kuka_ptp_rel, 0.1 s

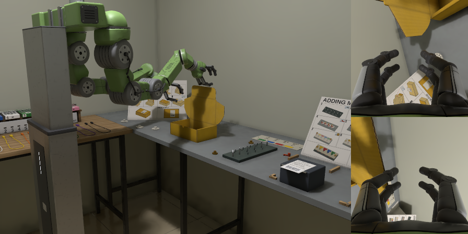R joints -19 20 57 45 3 -76 39, 781 -34 327, 87 0 -50, 50 0 87, 43, tips 18 -30 147, 18 29 146, -18 29 146, -18 -29 146. L joints 12 11 63 33 53 -80 -16, 750 222 202, 69 -33 -64, -58 28 -77, 45, tips 18 30 147, 18 -31 147, -18 -31 147, -18 31 147. Torso joints 697. Base. Camera -525 -1314 510, 62 76 -22, 77 -63 -1

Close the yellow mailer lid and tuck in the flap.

R: PTP_REL {A1 -0.05, A2 -0.24, A3 -0.08, A4 0.12, A5 -0.16, A6 0.23, A7 0.03}
R: GRIP(45.5)
L: GRIP(46.1)
